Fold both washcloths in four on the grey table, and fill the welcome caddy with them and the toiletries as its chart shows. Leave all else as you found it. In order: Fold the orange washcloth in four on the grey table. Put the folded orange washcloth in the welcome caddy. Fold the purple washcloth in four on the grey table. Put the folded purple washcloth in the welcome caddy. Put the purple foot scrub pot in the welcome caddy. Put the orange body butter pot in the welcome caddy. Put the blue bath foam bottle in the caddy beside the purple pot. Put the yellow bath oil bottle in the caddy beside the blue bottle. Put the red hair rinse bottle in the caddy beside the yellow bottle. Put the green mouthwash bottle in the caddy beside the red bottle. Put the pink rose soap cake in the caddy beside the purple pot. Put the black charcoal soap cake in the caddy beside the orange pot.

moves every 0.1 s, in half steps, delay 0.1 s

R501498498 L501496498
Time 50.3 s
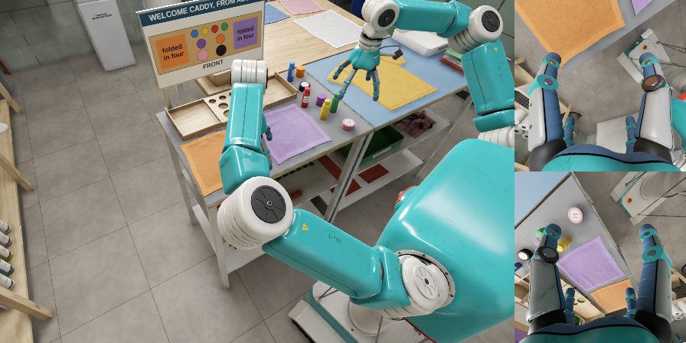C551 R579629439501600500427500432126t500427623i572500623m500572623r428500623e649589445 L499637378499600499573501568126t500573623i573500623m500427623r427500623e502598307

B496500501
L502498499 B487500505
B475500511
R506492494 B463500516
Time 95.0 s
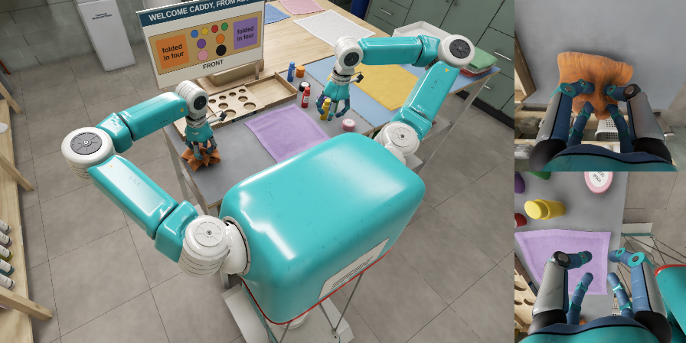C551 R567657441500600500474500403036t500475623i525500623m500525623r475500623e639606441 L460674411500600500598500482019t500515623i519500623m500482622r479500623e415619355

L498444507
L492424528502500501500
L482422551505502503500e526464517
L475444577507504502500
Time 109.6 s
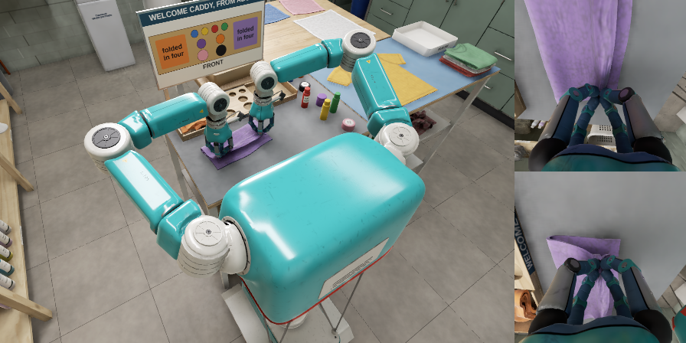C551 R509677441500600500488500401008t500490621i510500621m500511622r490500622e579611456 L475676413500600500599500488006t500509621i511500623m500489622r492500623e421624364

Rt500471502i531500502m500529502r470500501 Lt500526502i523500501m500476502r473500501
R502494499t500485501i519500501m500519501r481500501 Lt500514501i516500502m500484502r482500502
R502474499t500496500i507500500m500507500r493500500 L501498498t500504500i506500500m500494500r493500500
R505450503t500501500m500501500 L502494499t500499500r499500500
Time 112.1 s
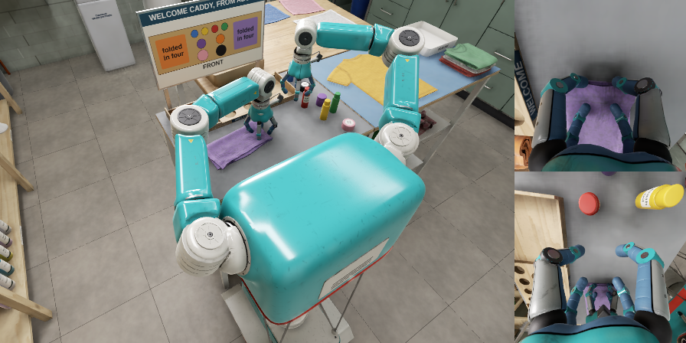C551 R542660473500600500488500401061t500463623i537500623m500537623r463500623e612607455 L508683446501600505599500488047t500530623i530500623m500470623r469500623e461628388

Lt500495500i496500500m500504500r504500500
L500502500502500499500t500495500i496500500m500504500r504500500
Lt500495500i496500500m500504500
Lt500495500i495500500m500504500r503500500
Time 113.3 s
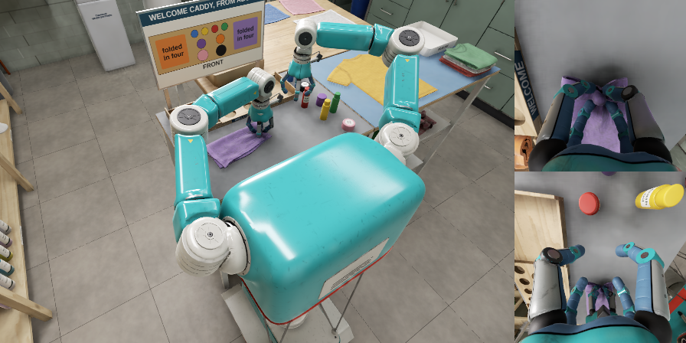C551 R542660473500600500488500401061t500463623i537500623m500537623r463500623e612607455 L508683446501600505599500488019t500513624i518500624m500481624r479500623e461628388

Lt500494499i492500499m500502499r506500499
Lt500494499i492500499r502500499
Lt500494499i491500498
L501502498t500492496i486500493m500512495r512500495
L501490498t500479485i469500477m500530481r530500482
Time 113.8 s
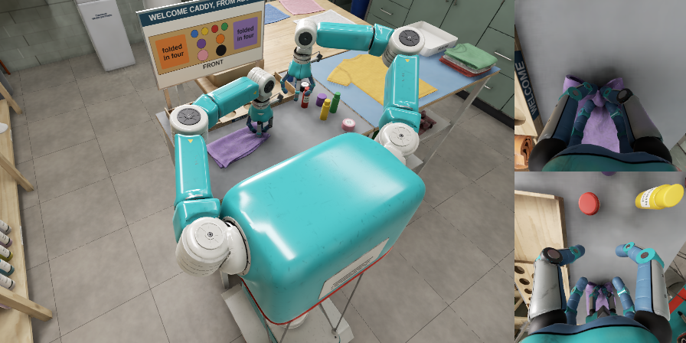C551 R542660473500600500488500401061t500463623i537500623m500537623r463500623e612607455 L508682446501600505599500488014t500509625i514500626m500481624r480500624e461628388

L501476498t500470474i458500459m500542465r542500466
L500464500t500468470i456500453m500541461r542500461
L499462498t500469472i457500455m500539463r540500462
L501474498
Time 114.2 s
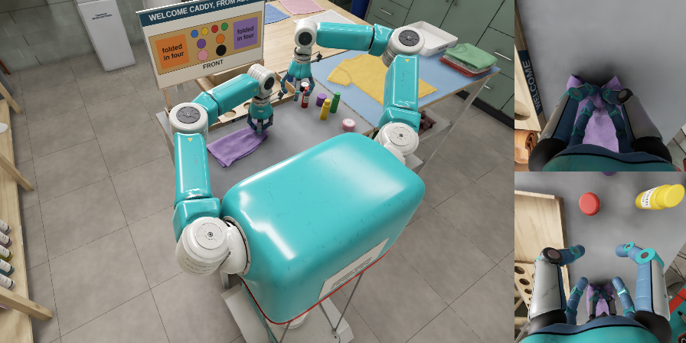C551 R542660473500600500488500401061t500463623i537500623m500537623r463500623e612607455 L508679446501600505599499488006t500507623i511500624m500487621r486500622e461626388

hold
hold
hold
L494492494505500494500
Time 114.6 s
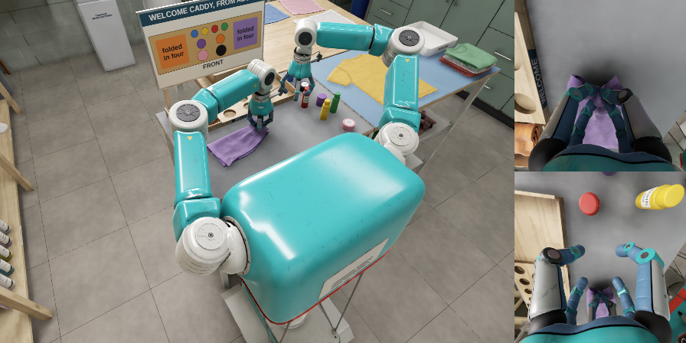C551 R542660473500600500488500401061t500463623i537500623m500537623r463500623e612607455 L508676446501600505599499488006t500507623i511500624m500487621r486500622e461625387

L488486489511500488500
L480480483517498480500
L477478478522500475500
L473478475523500472500
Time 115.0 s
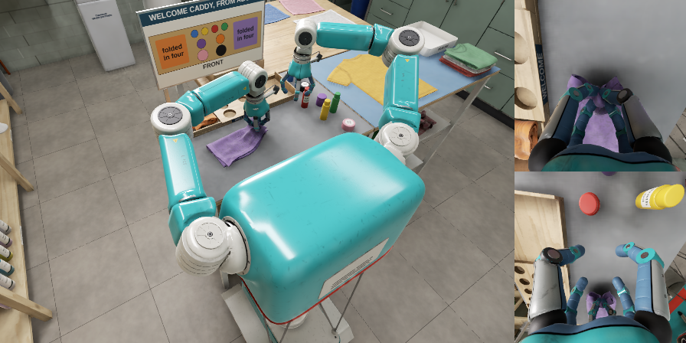C551 R542660473500600500488500401061t500463623i537500623m500537623r463500623e612607455 L505673444512598514599490487006t500507623i511500624m500488621r486500622e452625385

L472480475523500474500
L471482473523500474500m500538464r539500463
L470484471525500472500
L468486470525498472500
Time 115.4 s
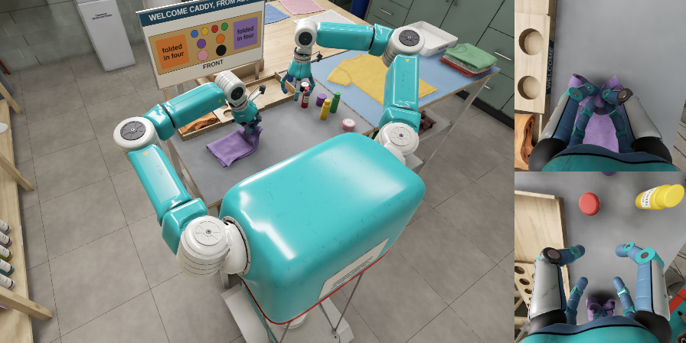C551 R542660473500600500488500401061t500463623i537500623m500537623r463500623e612607455 L500670440528591529596475484005t500507623i511500624m500488621r486500622e432628375

L465488469523498472500
L467492468523500472500
L465498469523500474500
L465504467525500473500
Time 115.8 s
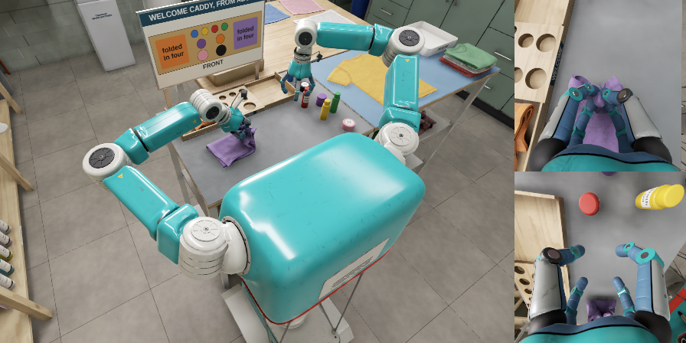C551 R542660473500600500488500401061t500463623i537500623m500537623r463500623e612607455 L493668433548575546588457478005t500507623i511500624m500488621r486500621e416636361

L465508467525500473500
L463514467523500472500
L463518467523500472500e467552412
L465522467525500473500m500537465
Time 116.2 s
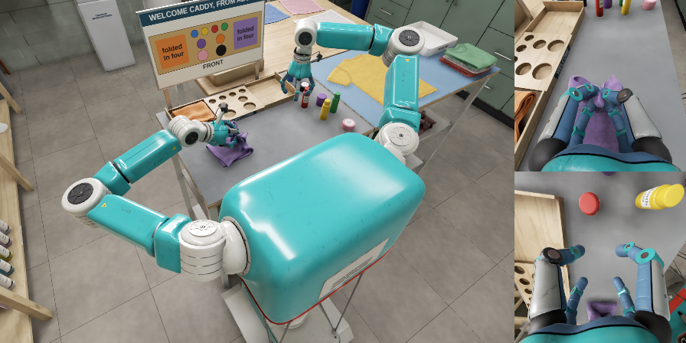C551 R542660473500600500488500401061t500463623i537500623m500537623r463500623e612607455 L485670426561555557578445469005t500507623i511500624m500489620r486500621e406648344

L465524469523500474500
L471520473520498477500r538500464
L477514480516498483500
L488506489
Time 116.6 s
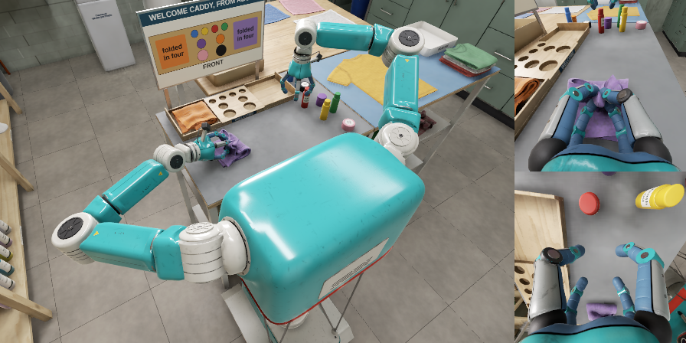C551 R542660473500600500488500401061t500463623i537500623m500537623r463500623e612608455 L479675420569533565568438460005t500507623i511500624m500489620r487500621e403659326

L497502497503500497500r538500465
L502498499
hold
hold
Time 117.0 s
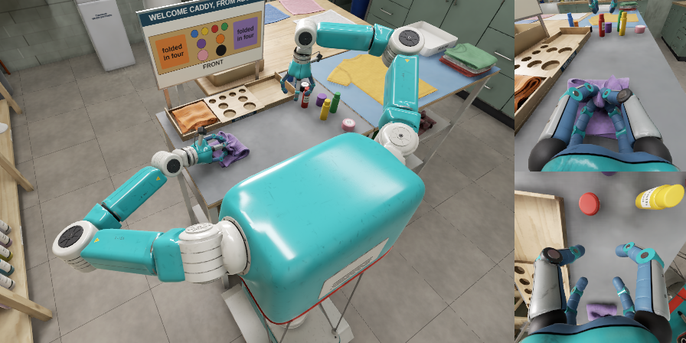C551 R542660473500600500488500401061t500463623i537500623m500537623r463500623e612608455 L478675420570530565566437459005t500507623i511500624m500489620r487500621e403663323

hold
R482498482 Lt500472476i460500461m500534470r535500470
R462498464 L501496498t500489490i478500482m500518488r520500487
R439496445500498500500 L499496498500500500500t500511499i504500497m500494501r496500500
R428496436e436486503 L497496497t500519500i515500499m500485502r487500502
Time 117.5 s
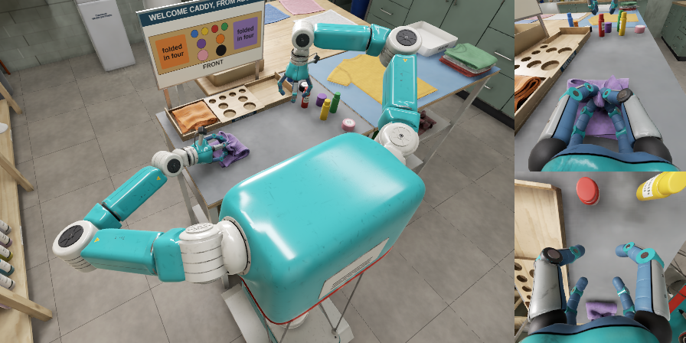C551 R538660470500600500488500401061t500463623i537500623m500537623r463500623e608607455 L478675420570530565566437459005t500508623i512500624m500488620r486500621e403662323

R422496430500498500500 L485486484t500520501i516500500m500484502r486500502
R422496428500496500500 L470468471i515500501m500487502
R420498428 L470436471t500504501i506500501m500495501r496500501
R420498430e417488488 L477412478t500499500i500500501m500500501
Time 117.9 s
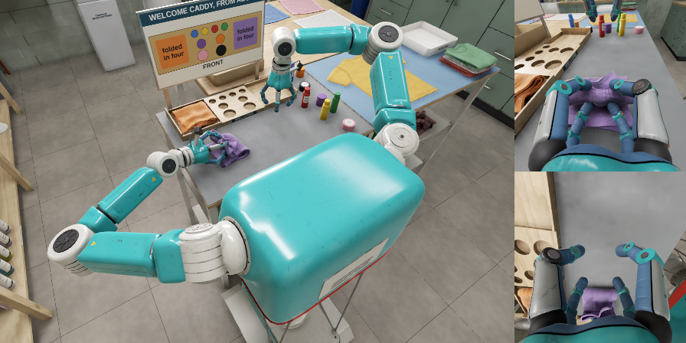C551 R521660456500600500490500401061t500463623i537500623m500537623r463500623e593605456 L474672417570530565566437459041t500528623i527500623m500473623r473500623e402661319

R422498430500498500500 L478398482495502506500t500498500i498500500m500502500r501500500
R422498428 L476400482491502511500
R422498430501498502500 L466426479485502519500
R422498430501498502500e417496467 L456458474479504527500
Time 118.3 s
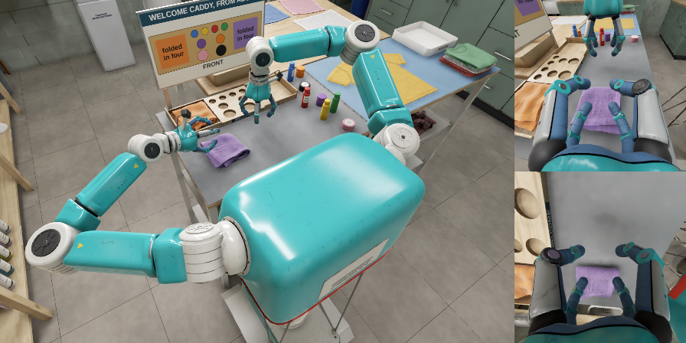C551 R504660441500600500491500400061t500463623i537500623m500537623r463500623e575603452 L469653412569535564568439460040t500527623i527500623m500473623r473500623e399648315

R422498430e414496459 L453478468478506530500
R425504431500498500500e418504458 L450490467477504528500
R436526442e431516465 L450496467475504528500
R451546456e446526475 L453496468476504530500
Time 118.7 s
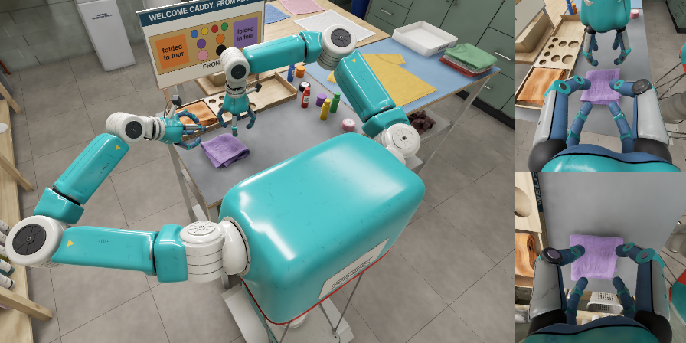C551 R487660426500600500492500400061t500463623i537500623m500537623r463500623e556603444 L459648406561558554579448468040t500527623i527500623m500473623r473500623e399636313

R474554477e468530491 L453496470476504530500
R491550490e485524500 L451496471476504530500
R499530496 L451496469478504530500
L453496468477504528500
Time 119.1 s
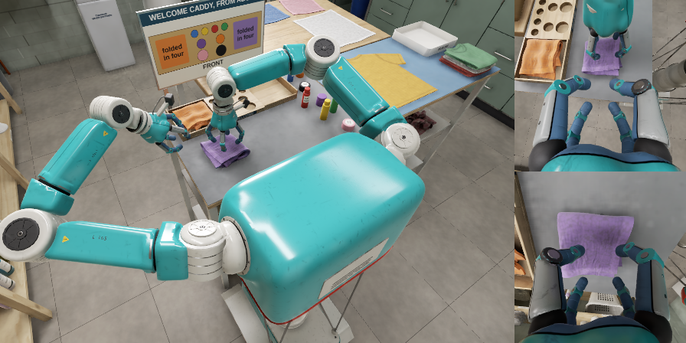C551 R480670420500600500493500400061t500463623i537500623m500537623r463500623e548608441 L449648400549576542587459473040t500527623i527500623m500473623r473500623e399628313

L453496468475504528500
L453498468476506530500
R502496499500498500500 L453496468476506530500
L453496468478504530500
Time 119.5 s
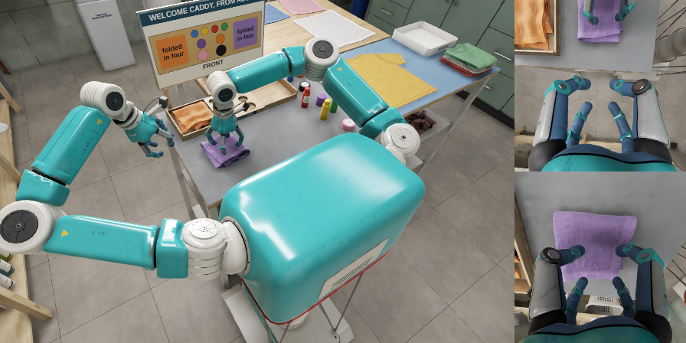C551 R480673420500600500493500400061t500463623i537500623m500537623r463500623e548609441 L436648392529593524594477476040t500527623i527500623m500473623r473500623e400624315

L453498470478504530500
L453498470477504528500e505480509
L461498474480502525500e505482509
L471496480485502519500e504482501
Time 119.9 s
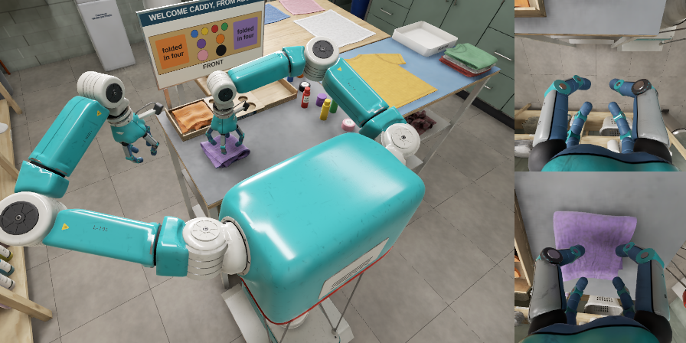C551 R480673420500600500494500400061t500463623i537500623m500537623r463500623e548609441 L425648386509599507597493476040t500527623i527500623m500473623r473500623e401620317

L486498488
L496496495497500503500
hold
hold
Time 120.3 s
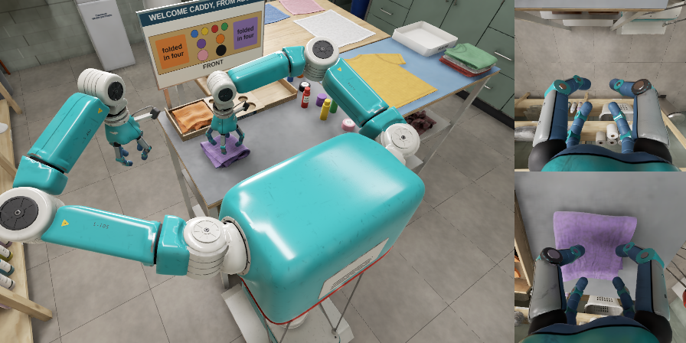C551 R480673420500600500494500400061t500463623i537500623m500537623r463500623e548609441 L421648383500600500597500475040t500527623i527500623m500473623r473500623e402618317

L502498499
hold
R498496499500506500500
R493492498500514500500
R491506499500516500500
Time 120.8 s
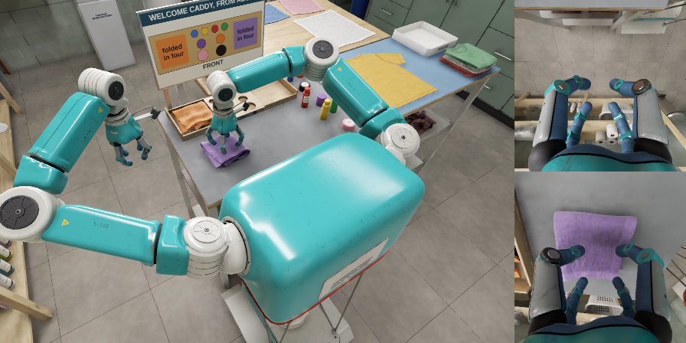C551 R480672420500600500492500400061t500463623i537500623m500537623r463500623e548609441 L421648383500600499597500475040t500527623i527500623m500473623r473500623e402618317

R491536499500514500500
R496552499
R498544499
R501526498501502502500
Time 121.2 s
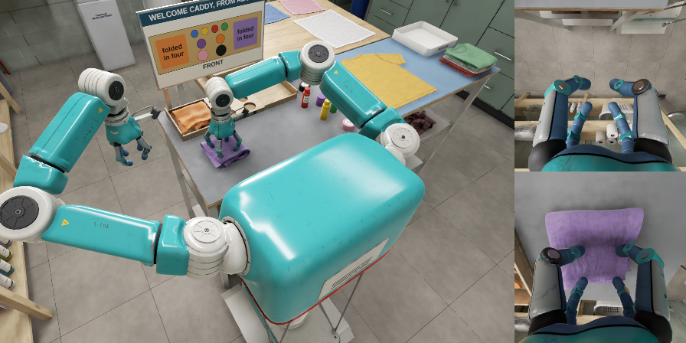C551 R478677420500600500483500402061t500463623i537500623m500537623r463500623e546613440 L421648383500600499597500475040t500527623i527500623m500473623r473500623e402618317

R501510498
R502504499500500500500
Rr500500501
hold
Rt500505500i496500500m500496500r504500500
R501502498r505500500
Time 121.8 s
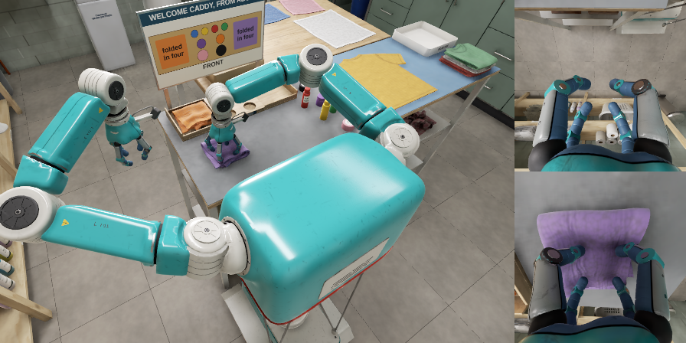C551 R478682420500600500482500402060t500463623i536500623m500536623r463500623e545615441 L421648383500600500597500475040t500527623i527500623m500473623r473500623e402618317

Ri496500500m500496500r505500500
Rt500505500i496500500m500496500r505500500
Ri496500500m500496500r505500500
Rt500505500i496500500m500496500r505500500
Rt500505500i496500500m500496500r505500500
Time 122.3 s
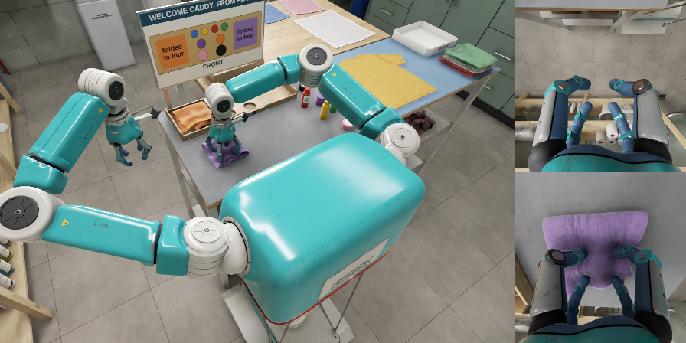C551 R478682420500600500482500402049t500469623i533500623m500532623r469500623e545615441 L421648383500600499597500475040t500527623i527500623m500473623r473500623e402618317

Rt500505500i496500500m500496500r505500500
Rt500505500i496500500m500495500r505500500
Rt500506500i501500500r506500500
Rt500506500i501500500m500495500r506500500
Rt500506499m500495500r506500499
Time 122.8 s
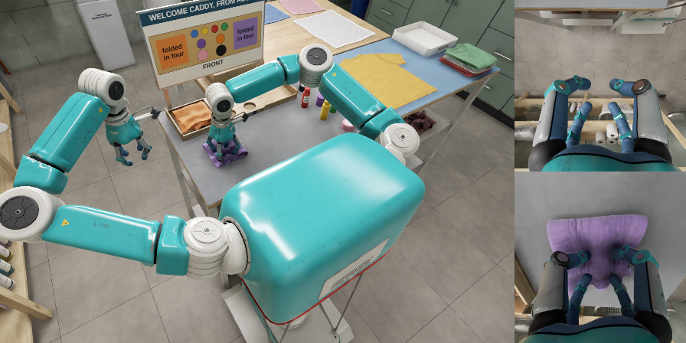C551 R478682420500600500482500402042t500474624i530500623m500529623r472500624e545615441 L421648383500600500597500475040t500527623i527500623m500473623r473500623e402618317

Rt500507499m500494500r507500499
Rt500507499m500494499r507500499
Rm500493499
Rt500501499m500493499r502500499
hold
Rm500493499
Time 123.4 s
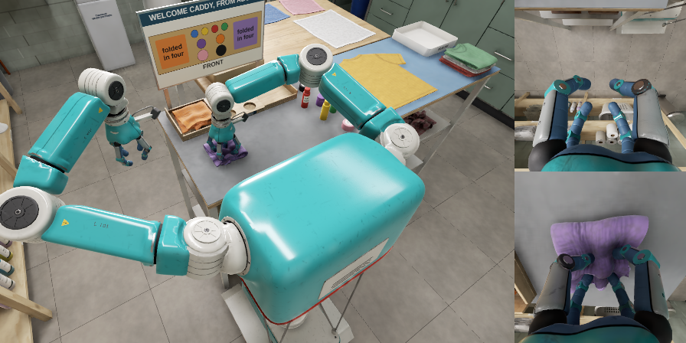C551 R477682420499600500482500402031t500479624i531500623m500524624r475500624e545614441 L421648383500600500597500475040t500527623i527500623m500473623r473500623e402618317

R502496499
R502482499m500493499r502500499
R502470499m500493499e503480495
R502462499m500493499
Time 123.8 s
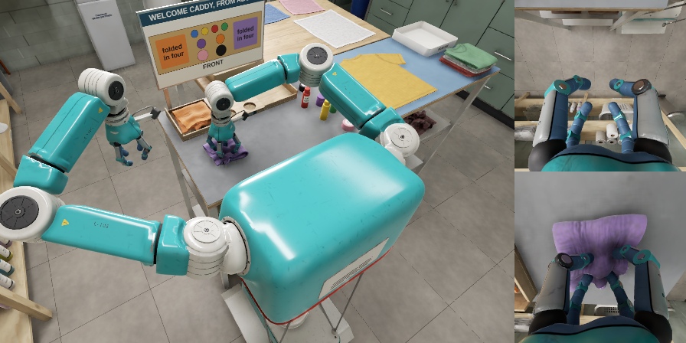C551 R477680420500600500482500402028t500479623i532500623m500521624r475500624e545614441 L421648383500600499597500475040t500527623i527500623m500473623r473500623e402618317

R502468499t500501500m500493499r501500500
Rm500493499
Rm500493499
Rm500493499
